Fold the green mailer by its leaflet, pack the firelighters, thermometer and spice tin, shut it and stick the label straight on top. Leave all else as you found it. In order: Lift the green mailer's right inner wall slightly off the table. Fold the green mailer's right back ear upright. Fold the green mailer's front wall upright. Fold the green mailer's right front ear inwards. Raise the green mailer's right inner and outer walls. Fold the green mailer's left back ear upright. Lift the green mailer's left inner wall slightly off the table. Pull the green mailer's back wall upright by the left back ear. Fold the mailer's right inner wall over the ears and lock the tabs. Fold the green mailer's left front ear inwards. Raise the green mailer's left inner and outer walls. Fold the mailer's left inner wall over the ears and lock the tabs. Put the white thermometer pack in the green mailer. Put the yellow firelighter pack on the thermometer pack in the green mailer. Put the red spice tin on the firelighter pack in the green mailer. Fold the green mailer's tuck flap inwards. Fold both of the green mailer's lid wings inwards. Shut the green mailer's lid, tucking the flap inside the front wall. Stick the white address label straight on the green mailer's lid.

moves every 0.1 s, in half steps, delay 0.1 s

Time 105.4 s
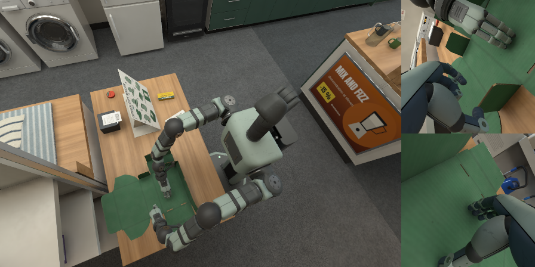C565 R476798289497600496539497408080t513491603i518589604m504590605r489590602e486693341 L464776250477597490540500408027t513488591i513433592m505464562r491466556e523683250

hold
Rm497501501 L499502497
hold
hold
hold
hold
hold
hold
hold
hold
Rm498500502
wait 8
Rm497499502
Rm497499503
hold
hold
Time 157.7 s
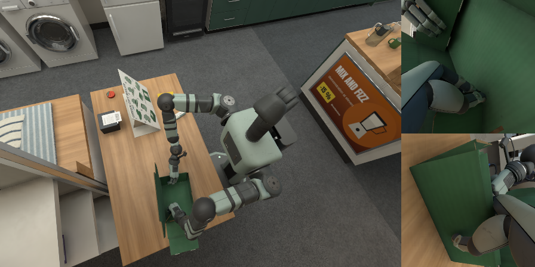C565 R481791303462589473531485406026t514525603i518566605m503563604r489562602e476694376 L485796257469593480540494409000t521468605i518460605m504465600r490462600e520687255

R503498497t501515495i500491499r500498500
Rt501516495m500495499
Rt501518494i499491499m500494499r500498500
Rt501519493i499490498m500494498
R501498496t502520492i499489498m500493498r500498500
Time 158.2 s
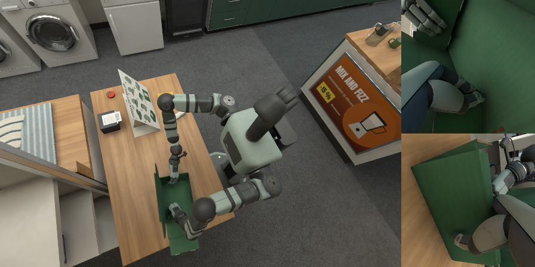C565 R481791303462589473531485406022t513527603i518563605m503561605r489560602e476694376 L485796256469593480540494409000t521468605i518460605m504465600r490462600e520687255

R501498496t502521492i500489498
Rt502522491i500488497m501493498
Rt503522491m501493498
Rt503523490i500488497m500492498
Rt503523489i499488497
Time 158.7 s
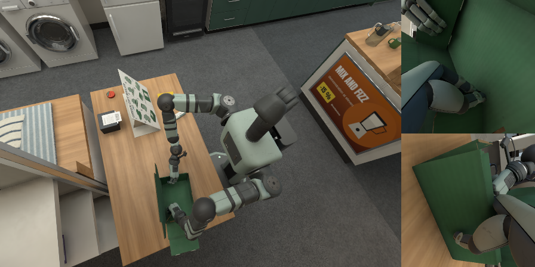C565 R481791303462589473531485406019t513529603i518561605m504559605r489558602e476694376 L485796256469593480540494409000t521468605i518460605m504465600r490462600e520687255

Rt503524489i499487497
R502500494t503525488m500492497
R502508494
R503518493t504526487i500486496m501491497
R503524493t505525487i500485496m501490497r500497500
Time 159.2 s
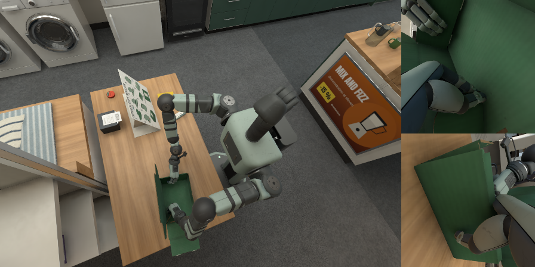C565 R481792303462588473531485406012t512533602i517558604m503557604r489558602e476695376 L485796256469593480540494409000t522469605i518460605m504465600r490462600e520687255

R503528493502500501500i500486496m500492498
R502530494507502503500
R502530494511502504500
R502530494511504504500t506523489
R502528494513504505500
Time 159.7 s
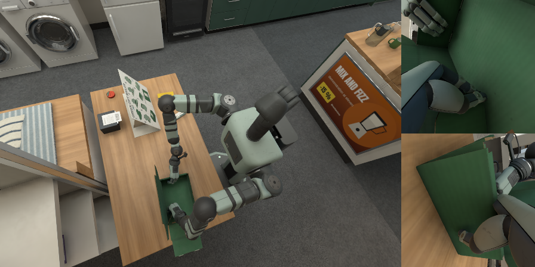C565 R482793303462589477529488405004t510535600i518551603m503552603r489555602e476694373 L485796256469593479540493409000t522469605i518461604m504465600r490462600e520687255

R501528496515504506500t507522489
R501528496514504508500
R501528496512504507500
R501526498509502504500
R501528498507500503500
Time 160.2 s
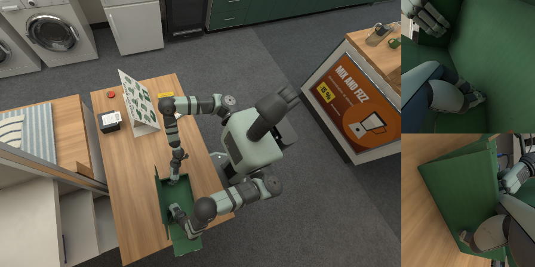C565 R482794303458590486524497403004t509535601i517551603m503552603r489555602e477692369 L485796256469593479540493409000t522469605i518461604m504465600r490462600e520687255

hold
Lt492470485i496525484
hold
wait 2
R501516503502500501500
R505508504500500500500 L500500504500500500500
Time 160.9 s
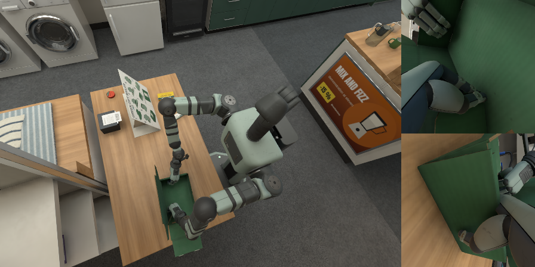C565 R482794303458590488524498403004t509535601i517551603m503552603r489555602e477692368 L485796256469593479541493409000t522469605i518461605m504465600r490462600e520687255

R502508505499498502500
R500508506 L504500506
R497508512 L508500507503500499500
R491508516502496501500t506523488i499488496m501493498 L510500508503498499500
R486508520t506524488m501491497r500497500 L511500511503498499500
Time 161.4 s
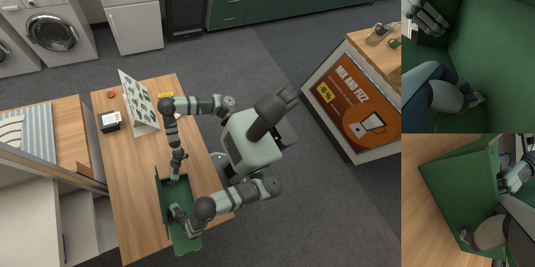C565 R481794303458590487524498403004t510536601i518552603m503553604r489555602e477691369 L486796256470593479541493409000t522469605i518461605m504465600r490462600e520686256

R481508525499496502500 L511500511501496498500
R477508530499494502500i500487495r501494498 L512500509501496496500
R477508532500494500500 L513498505501496496500
R477510532500494500500 L511498500501496496500
R477510532500494500500 L510500497501494496500
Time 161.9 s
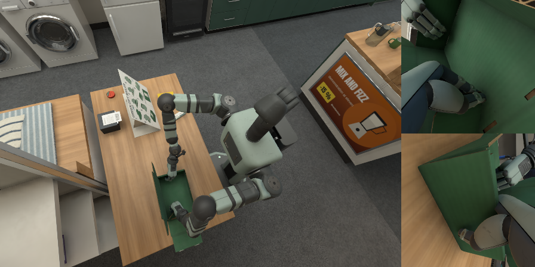C565 R477793308459590486528498404004t510537602i517553603m504553604r490554602e476690374 L488796258473594479544493410000t520469605i518460605m503464601r490462600e520685257

R475510531502494501500 L506500496501494496500
R475510531502494501500 L501500496501494496500t497470485i496525484m501504498
R477510532500494500500 L498500495501496496500
R479510530500496500500 L496500494501496496500t500468483i496523485m502507496r501503499
R483510527500496500500 L497500492
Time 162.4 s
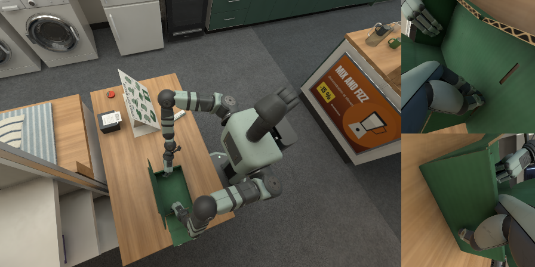C565 R471793314459590484533498406004t510537602i517553603m504553604r490554602e476689379 L490796258477595480547493412000t516471606i518462604m502459603r489459601e520684257

R486510525 L497500492501494498500t502465483i497520487
R491510522 L497500490
R494510519500498500500 Lt505464482i497518488m503510495
R496510516
hold
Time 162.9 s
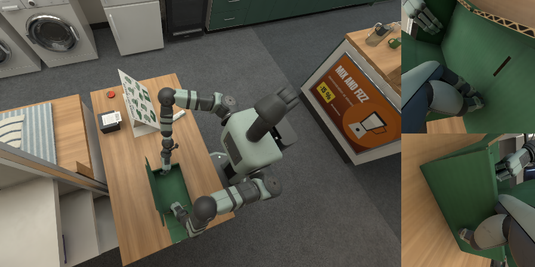C565 R468793317460590483534498406004t510537602i517553604m504554604r490554602e476689381 L489795258477595481548494413000t514473606i517464603m502458603r489456603e520684256

Lt507463482i497517489m503511494r502508496
hold
Lt505471488i498513493m502509495r501506497
R499508513 L503500493499498497500t501490498i499505498m500503499r500502499
R500506511 L503498493500500500500t499501500i500501500m499500500r499500500
Re499512513 L503496488i500500499m498499500
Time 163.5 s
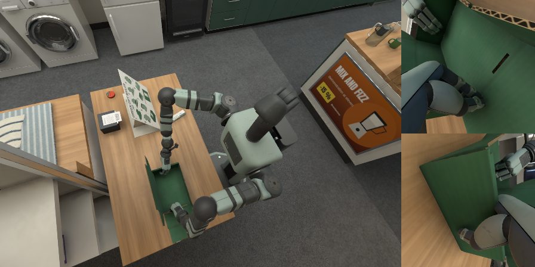C565 R468793317460590483534498406004t510537602i517553604m504554604r490554602e476688381 L489795257477595481547494412002t514475606i517464603m503458604r490454603e521684256

Rt506524486i500486495m500490496r500496499 L505494483t500500499i500499500m499499500r499500500
L507490477t501499499i500498500m499498500
L507486473t502500499i500496500m499497499r500499499
L507484471t503500499i501488502m499493500r501497498
L507484473t503500498i501486502m500491501r501494498
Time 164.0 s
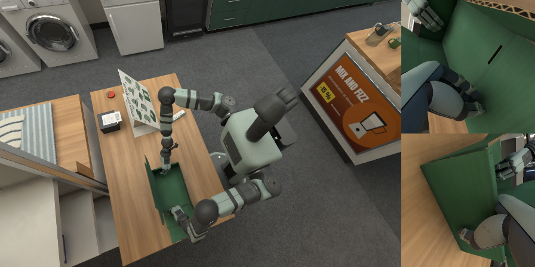C565 R468793317460590483535498406004t510537602i517553604m503554604r490554602e476689382 L490792251477595481548493412010t514479606i517459603m501454603r489449603e522682252

L505484483t500502499i500484502m501490502r501491499
L504486491t499501500m501492502r501492499
L503490499r501495499
Lt499499500m501498500r500499500
Li500499500m501499500r500502501
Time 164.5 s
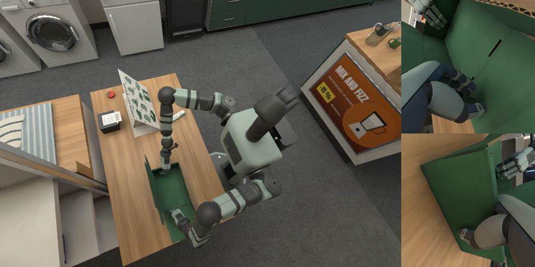C565 R468793317460590483535497406004t510537602i517553604m503553604r490554602e476689382 L491790248478595480548493413024t514480605i517443605m502443605r490439601e523680251

Lr500503501
hold
Lr500502500
hold
L503498503r499502500
hold
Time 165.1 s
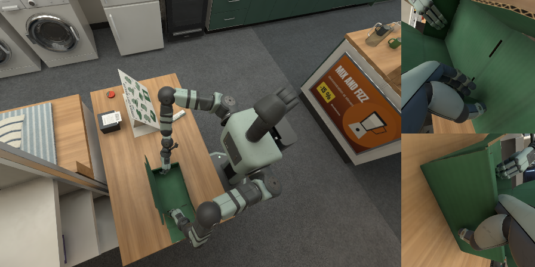C565 R468793317460590483535497406004t510537602i517553604m503553604r490554602e476689382 L491790249478595480548493413024t513479605i517443605m503442605r490442602e523680251

Lr500501500
Lr500499500
L502498501
Rt503514494i500492498m500494498r500498500 L505488504502500501500t500503500i500497500m500497500r500497500
R502508505t500501500i500499500m500499500r500499500 L510464508t500506500i500493500m500493500r500494500
Rt500499500i500501500m500501500r500501500 L514446514508496497500t500509500i500491500m500491500r500491500
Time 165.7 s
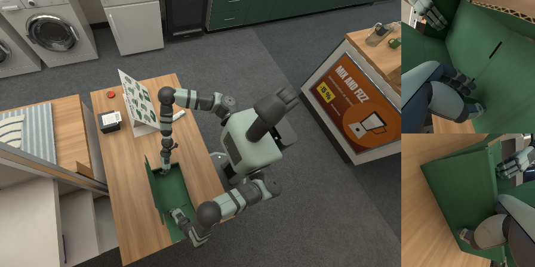C565 R468793317460590483535497406004t510536602i517554604m503554604r490554603e476689382 L492788249477596481548494413027t513481605i518441605m503441605r489440602e524677252

L516444524519488495500
Rt501500500i500501500m500501500r500502500 L519452529529482492500
Ri500501500m500501500 L522456532533480492500
R502504505t500496500i500504500m500505500r500504500 L525462529530478490500
R502502505t502485501i500510501m500509500r500507499 L532472522522476487500
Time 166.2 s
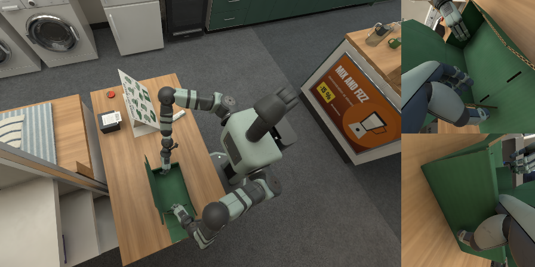C565 R468794317460590483535498406009t510534603i517556604m503556605r490556603e476689382 L496775256484599499559509420043t513489605i518433605m503433605r489432602e530668248

R500498504t502479501i500513501m500511500r500509499 L538482513515474484500
R500492504t502480502i500514501m500511501r500510500 L543494504510470480500
R501470503t501484501i500513500m500511500r500511500 L546498499508468480500
R502436501497500501500t501487500i500512500m500511500r500511500 L548500498506470479500
R506418490500500496500t501488500i500512500m500512500r500511500 L549500496507470477500
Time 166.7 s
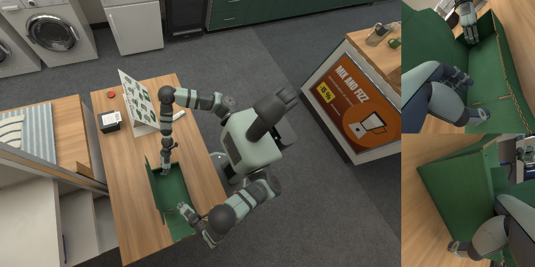C565 R468791318460590483535498406048t512511604i517573605m503570605r489569602e477687383 L506772259497600508578508437043t513489605i518433605m503433605r489432602e533664247

R514420475507502483500t500490500i500507500m500509500r500509500 L551502497507470477500
R515436457511504472500t500494500i500504500m500504500 L542502497505474483500
R509462439514504465500i501500500 L522500498
R501484427515504463500i500499500m500499500 L507500499501496496500
R496500423515504463500i500497500
